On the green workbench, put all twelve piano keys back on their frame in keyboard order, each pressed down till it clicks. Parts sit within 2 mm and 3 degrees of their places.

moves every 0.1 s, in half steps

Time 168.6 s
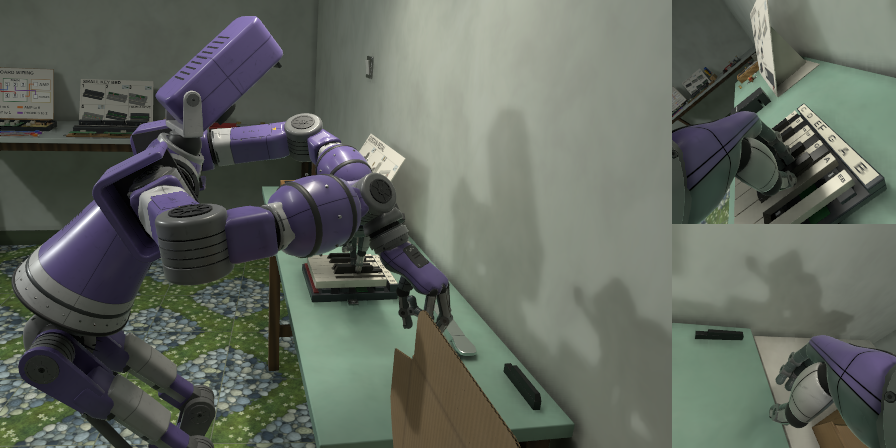C518 R539613457500600499582499443027t515526625i524568626m506568625r490540566e456571428 L518635570499600503512503401007t516464625i524442625m507444625r490457556e483564601

hold
Lt500490497i499503499
L502498499t500495499i500501500m499503499
Lt500501500i500499500m500499500
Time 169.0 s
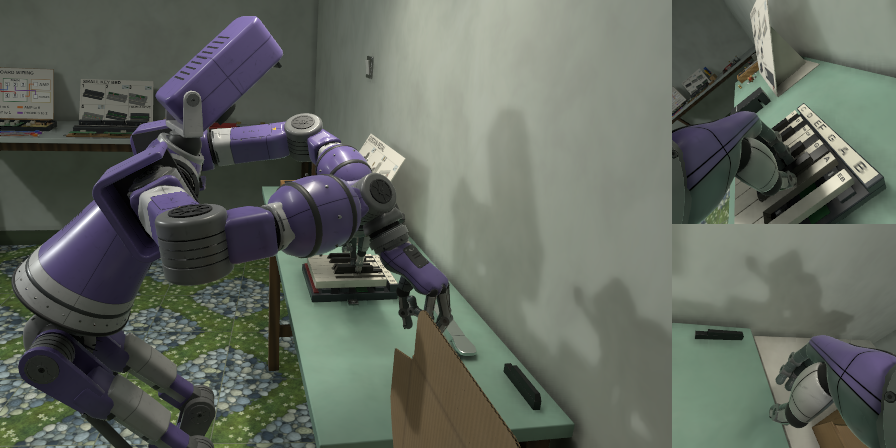C518 R539613457500600499582499443027t515526625i524568626m506568625r490540566e456571428 L518635570499600503511503401007t516464625i524442625m507444625r490457556e483564601

Lt500501500
L499500498t500502500i500498500m500498500
Lt500502500i500498500m500498500
Lt500503500i500496500m500496500
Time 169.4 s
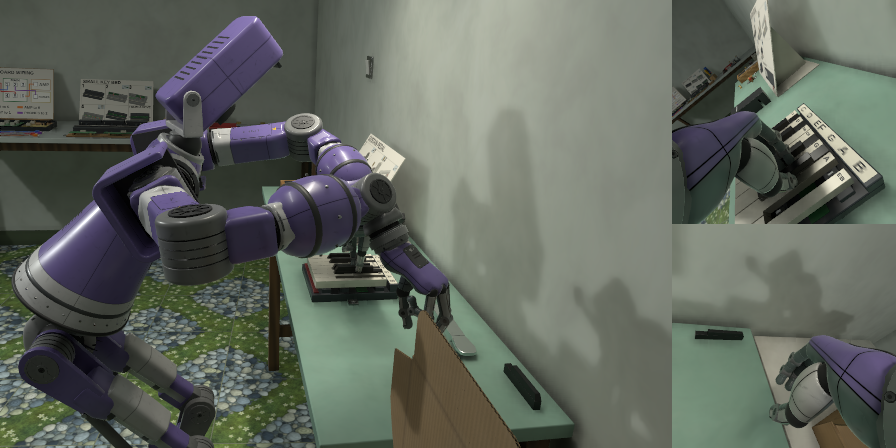C518 R539613457500600499582499443027t515526625i524568626m506568625r490540566e456571428 L518635569499600503511503401012t516467625i524440625m507441625r490457556e483564601

Li500498500
Lr500502504
Lt499500500r500501505
Lr500501505
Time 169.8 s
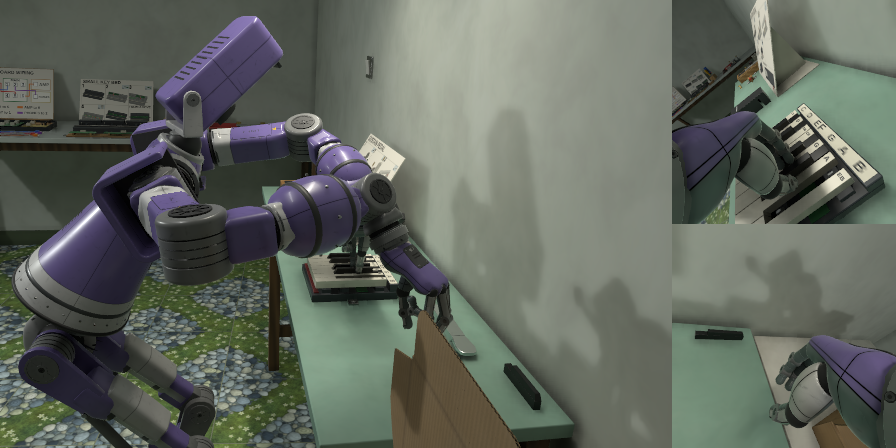C518 R539613457500600499582499443027t515526625i524568626m506568625r490540566e456571428 L518635569499600503511503401016t516469625i524438625m507438625r490458558e483564601

L500494500t499493500i499505500m499505500r500501507e499490496
L500484500e495476496
L500482500500498500500t500493499i500506500m500505500r500501504
R500500500 L503488500497494500500t500493499i500506500m500505500
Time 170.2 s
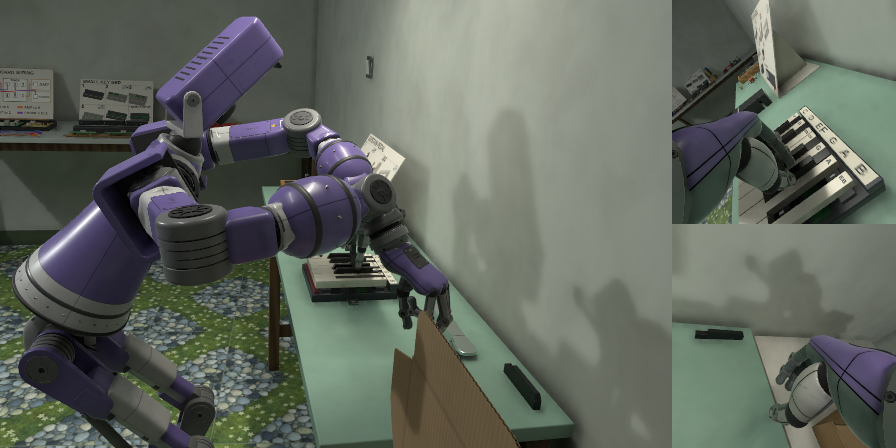C518 R539613457500600499582500443027t515526625i524568626m506568625r490540566e456571428 L518632569499600503512503401005t515463625i524442626m506443625r490459566e482561600

L504492499496492498500i500506500m500505500
L504498499496492498500t500496500i500506500m500506500
L503502500497494500500t500497499i499503499m500502499
L503504500499496498500t501492498i499505498m500504498r500500498
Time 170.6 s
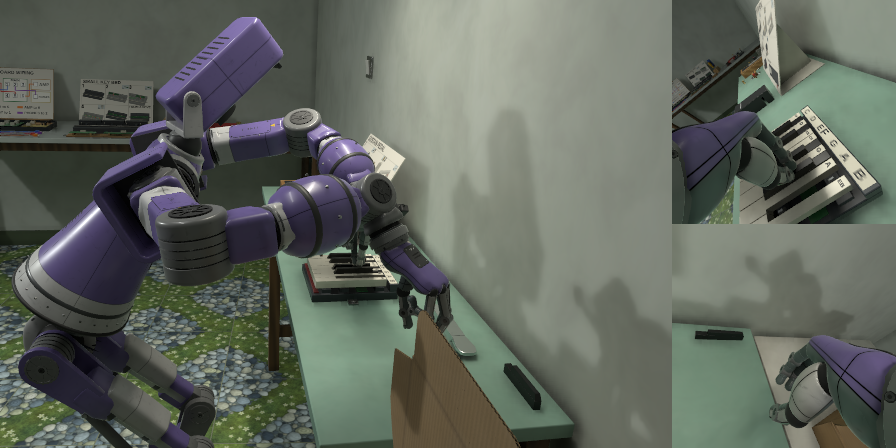C518 R539613457500600499582499443027t515526625i524568626m506568625r490540566e456571428 L519631569500600500517501401000t515458625i524448626m506448626r490460566e482561600

L502506499t501489496i498506497m499505497r500500497
L500512500500498500500t501495499i500501499m500503499
L500516500t501496499r500500497
L500516500r500500497
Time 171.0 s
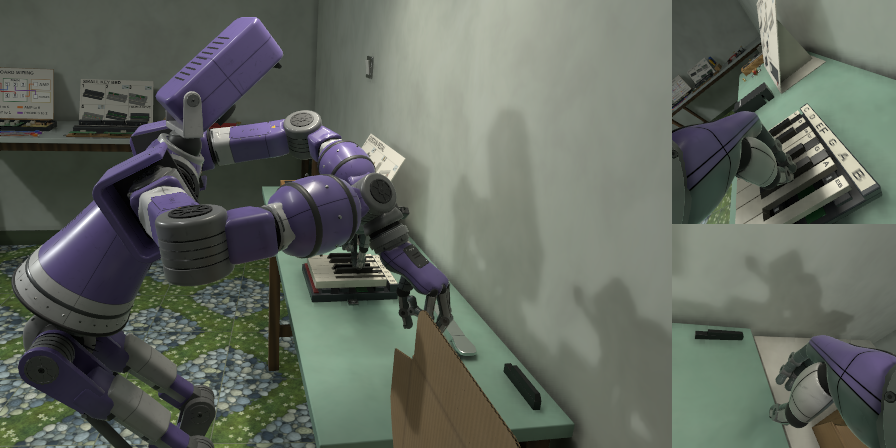C518 R539613457500600499582499443027t515526625i524568626m506568625r490540566e456571428 L519633569500600500519500402000t514459625i523452625m506450624r490460563e482563600

L500520500m500501500r500499498
L500526500r500499500
L500528500t501495498i501498500r500500501
Lt502493498i500499500r500500502
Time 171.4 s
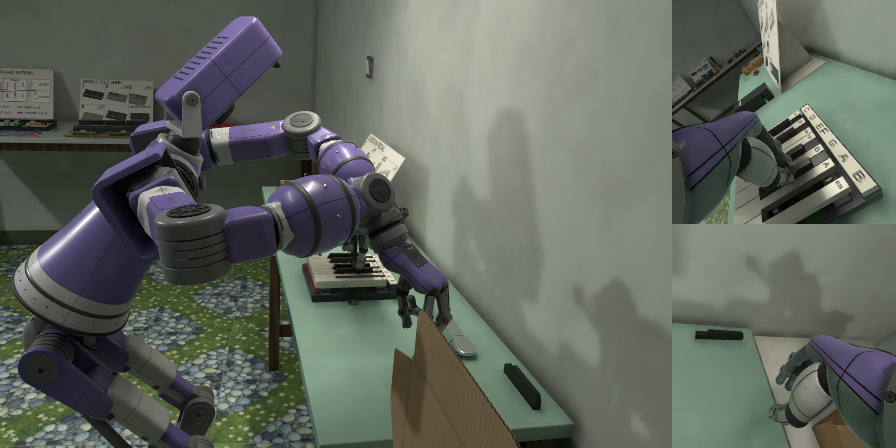C518 R538613457500600499582499443027t515526625i524568626m506568625r490540566e456571428 L519634570501600501519501402000t514460625i523453624m506451624r490459561e482563600

Lt502492497r500500501
Lt502491498m500500501
hold
L499520496t502493498i501496501m500498501
L499506496t502501499i502490502m500491502r500501501
L500484497t502511499i503483501m500486501r500501503e497486500
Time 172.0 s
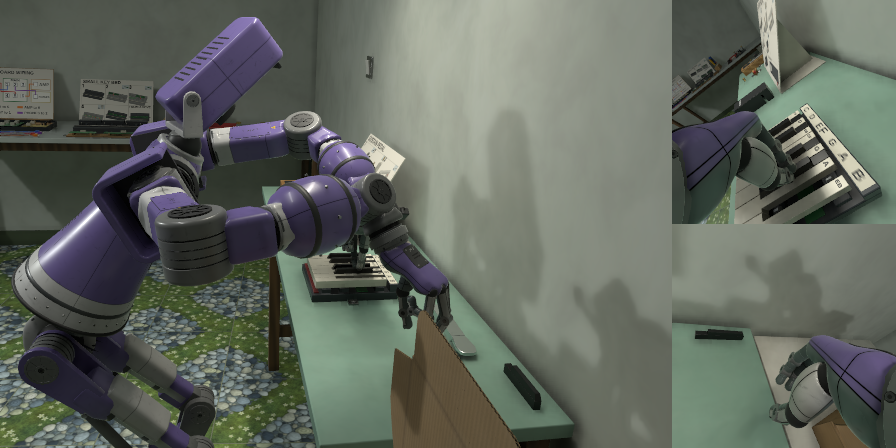C518 R539613457500600499582499443027t515526625i524568626m506568625r490540566e456571428 L519633569500600500519500402000t514460624i523451625m506447624r490459563e482563600

L500454500498502501500t501515500i501481501m500487501r500501503e490456497
L495440514500506500500m500488501e485440507
L491450535500510500500i499492499e481448535
L486470564500518500500m500496500e478462567
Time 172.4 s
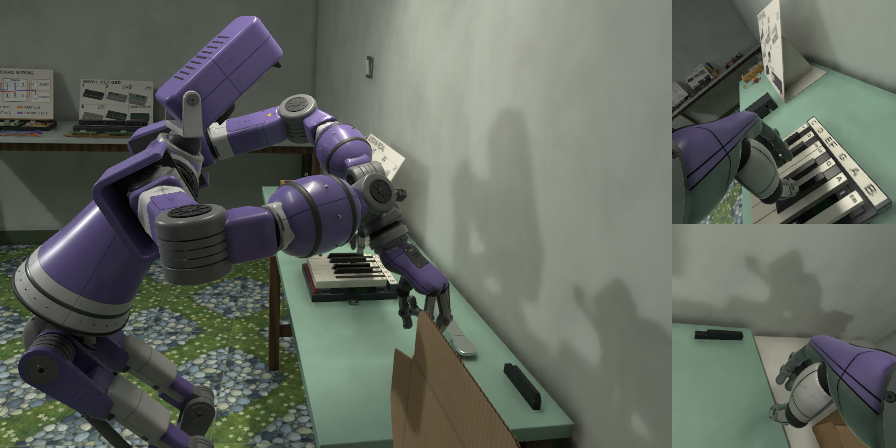C518 R539613457500600499582499443027t515526625i524568626m506568625r490540566e456571428 L518623574500600500513500401026t515474625i524433625m506432626r490460566e480553603

L482478595500528500500e468462596
L477482614500534500500e455466613
L474482621500536500500e442472621
L472482625501538502500e429486628
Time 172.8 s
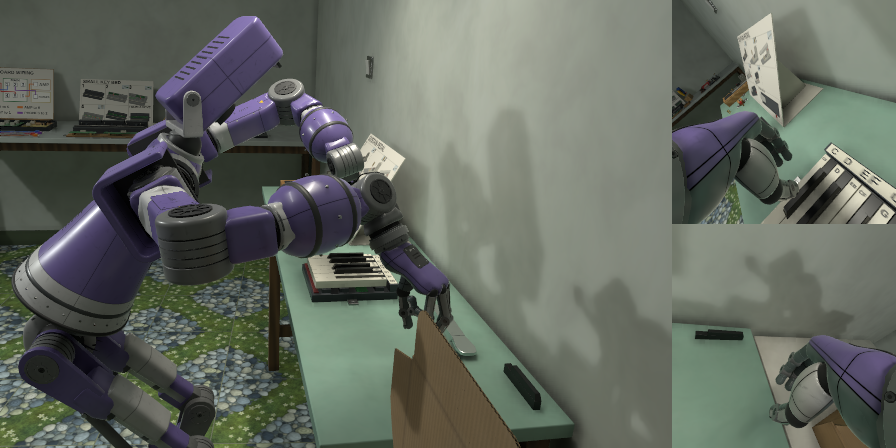C518 R539613457500600499582500443027t515526625i524568626m506568625r490540566e456571428 L513619598501600500488500401027t515474625i523433625m506432625r490460566e470546626

L472482625501538502500
L472484625501538502500
L474484626500538500500e392530621
L475484618500536500500e390554610
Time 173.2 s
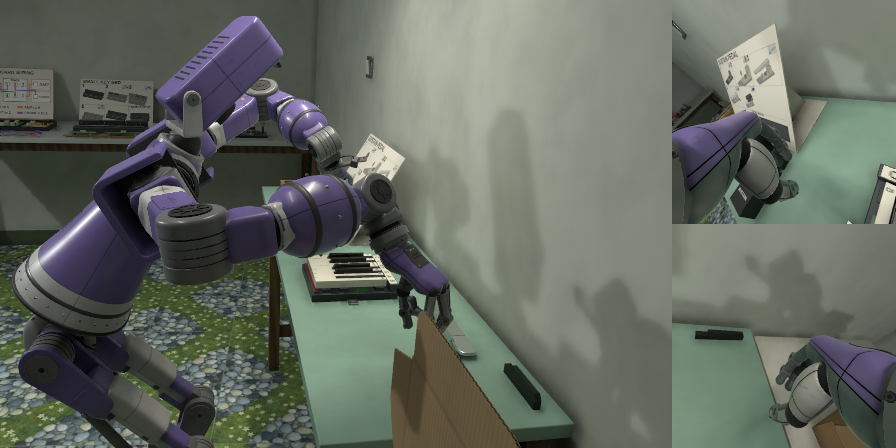C518 R539613457500600499582500443027t515526625i524568626m506568625r490540566e456571428 L507615624500600500461500408027t515474625i523433625m506432625r490460566e450548652

L476486610500532500500e391564591
L480488589501526502500e411550561
L487492558501518502500e441536535
L496496531502510499500
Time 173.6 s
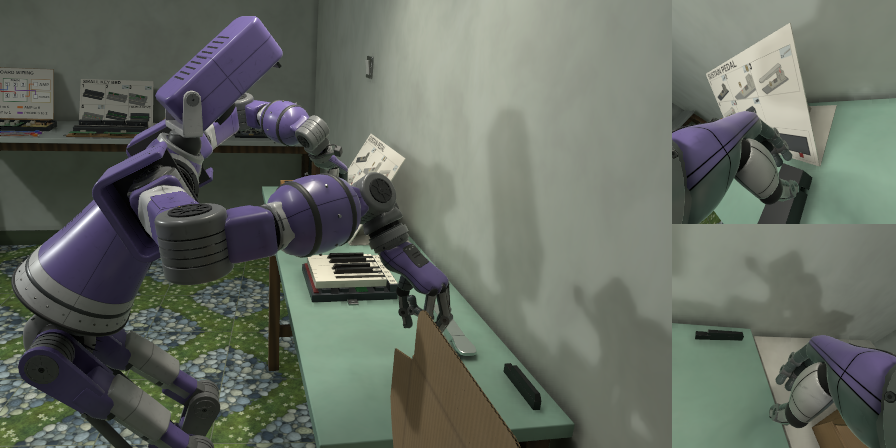C518 R539613457500600499582499443027t515526625i524568626m506568625r490540566e456571428 L503613640500600500446500416027t515474625i523433625m506432625r490460566e431559666

L497500512
L500500503
hold
hold
B499498503
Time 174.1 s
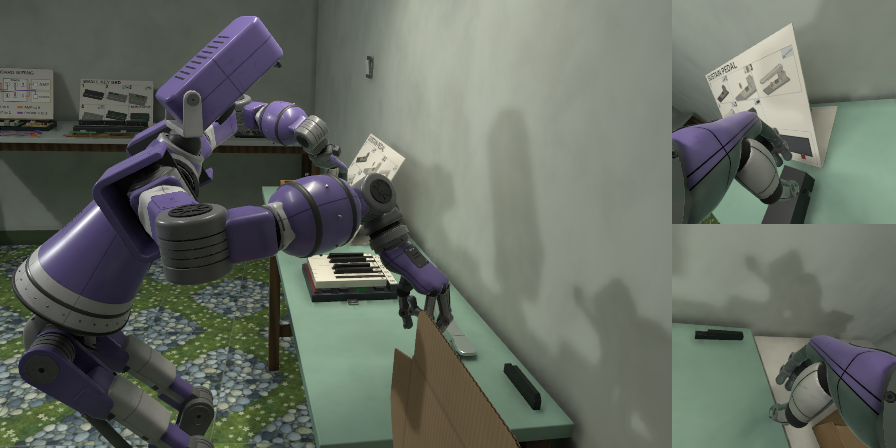C518 R539613457500600499582499443027t515526625i524568626m506568625r490540566e456571428 L503613641500600500445501417027t515474625i523433625m506432625r490460566e429560667

B495492513
B491484528
B487476541
B484471550
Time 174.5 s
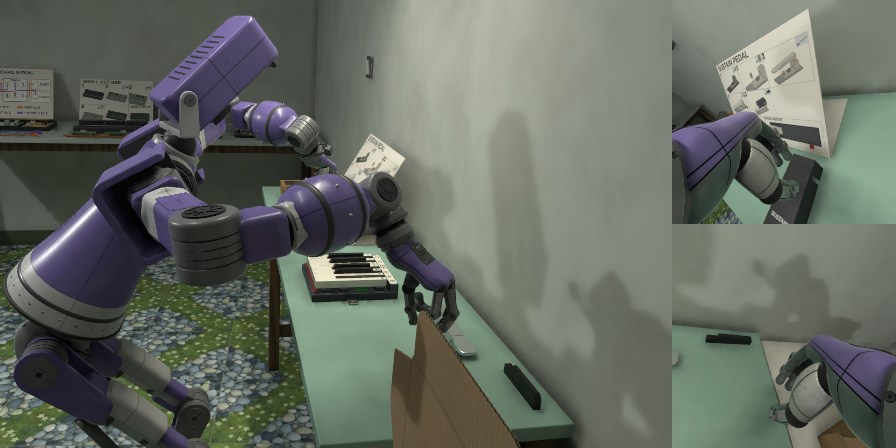C518 R542613461500600499586499449027t515526625i524568626m506568625r490540566e462571427 L494613642500600500451500413027t515474625i523433625m506432625r490460566e419560663

B483467556
B483467557
B484469554
B486474546
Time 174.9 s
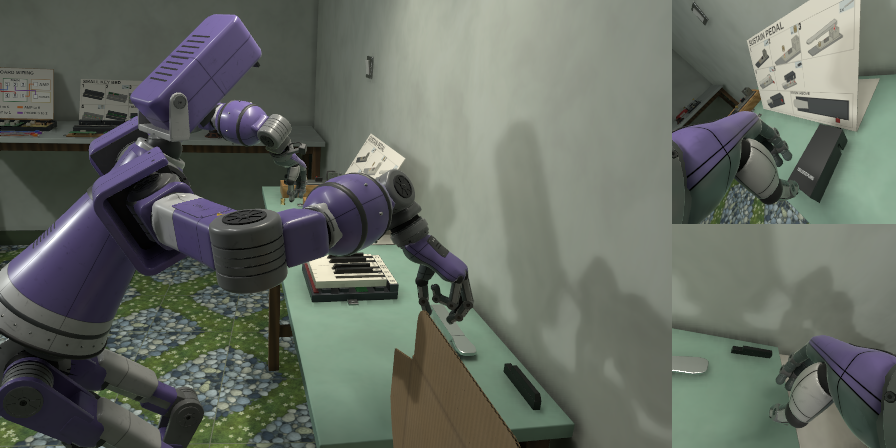C518 R550613471500600499593500464027t515526625i524568626m506568625r490540566e476571424 L472613642500600500466501406027t515474625i523433625m506432625r490460566e395560650

B489480534
B493488521
hold
hold
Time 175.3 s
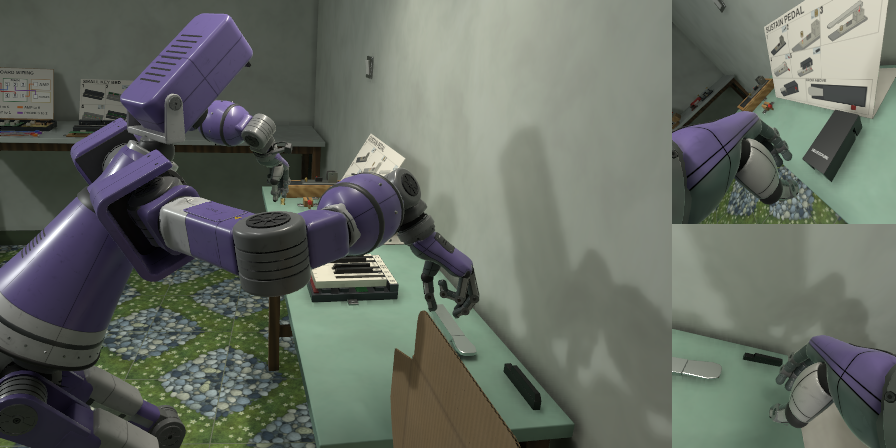C518 R552613476500600500595500470027t515526625i524568626m506568625r490540566e482571424 L463613640500600501473501404027t515474625i523433625m506432625r490460566e385560643

hold
hold
hold
hold
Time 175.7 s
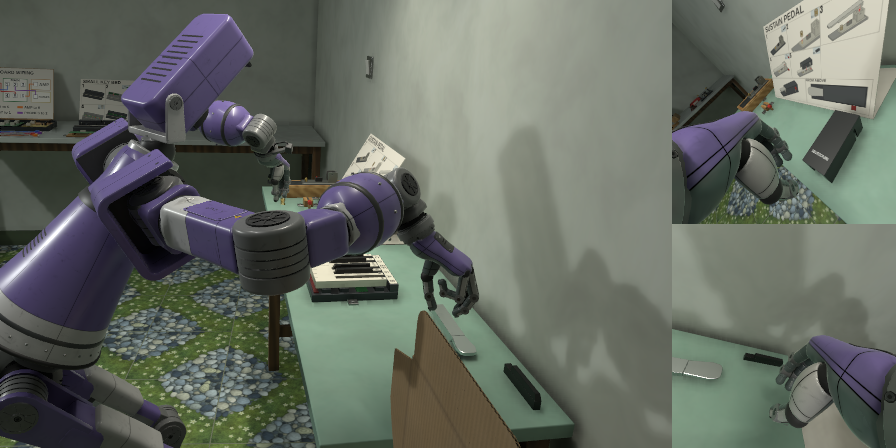C518 R552613476500600499595499470027t515526625i524568626m506568625r490540566e482571424 L463613641500600500472501404027t515474625i523433625m506432625r490460566e385560644

hold
R514506499t500501500i500499500
R534512494500498500500
R564524491500492500500
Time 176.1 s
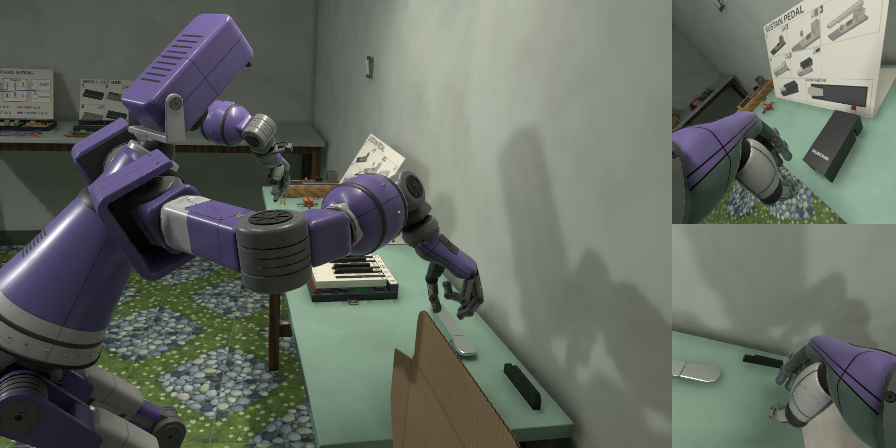C518 R554614476500600499595500470026t515526625i524567626m506568625r490540566e483571425 L463613641500600500472501404027t515474625i523433625m506432625r490460566e385560643

R590534489500482500500
R610542486500466497500
R616544484500452497500
R606542484500450497500
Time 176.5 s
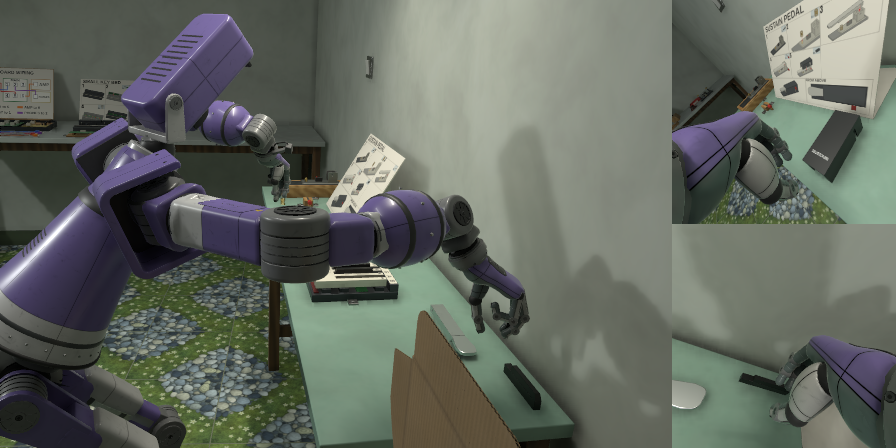C518 R577623473500600499600500493026t515527625i524567626m506568625r490540566e490571432 L463613641500600501472501404027t515474625i523433625m506432625r490460566e385560643

R586538487501456494500
R552540493501472494500
R528544494501484494500
R510538497500494497500
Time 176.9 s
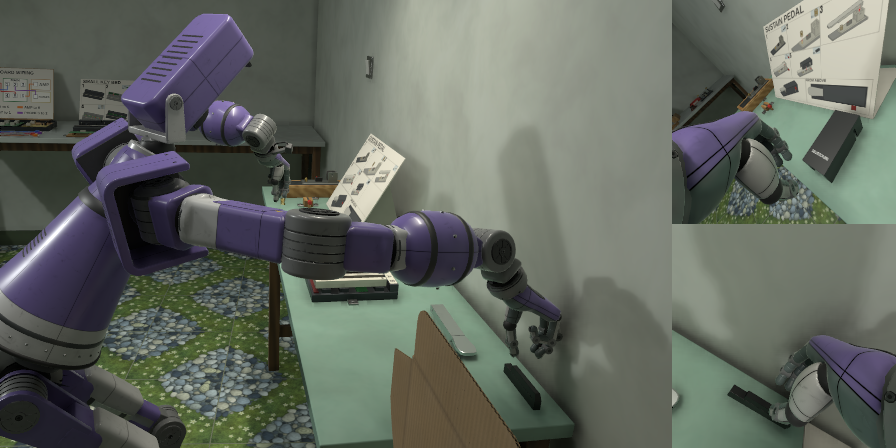C518 R590631471502600500599498515026t515527625i524567626m506568625r490540566e496574440 L463613641500600500472501404027t515474625i523433625m506432625r490460566e385560643

R502528499e502502503
R498514501
R500504500
hold
hold
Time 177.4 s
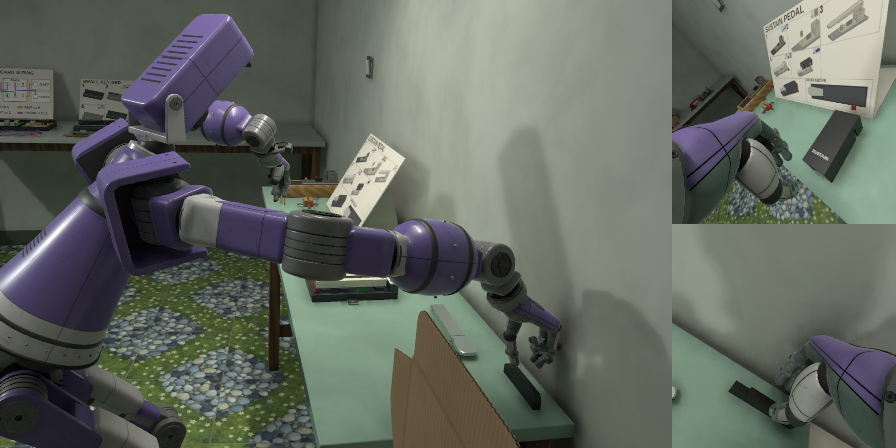C518 R590635471502600500599498516026t515527625i524567626m506568625r490540566e496574440 L463613641500600500472501404027t515474625i523433625m506432625r490460566e385560643

R500508500
R502518499
R502526499
R502530499
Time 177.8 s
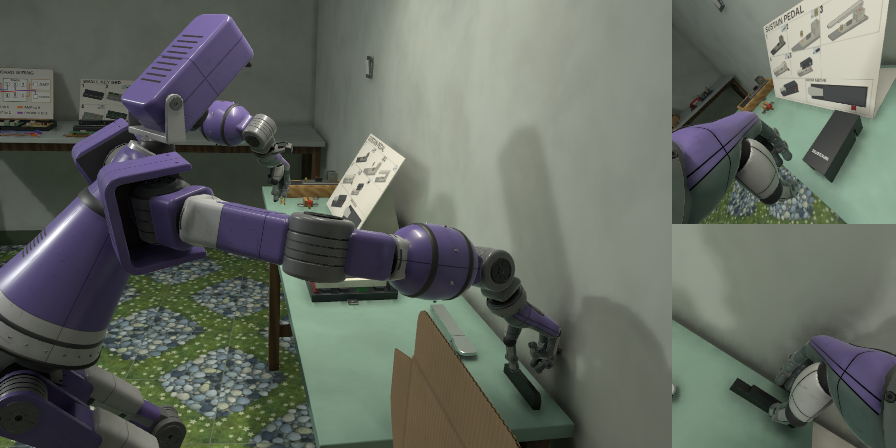C518 R590638471502600500599498516026t515527625i524567626m506568625r490540566e497575441 L463613641500600500472501404027t515474625i523433625m506432625r490460566e385560643

R500528500
R500522500
R500516500
R500510500
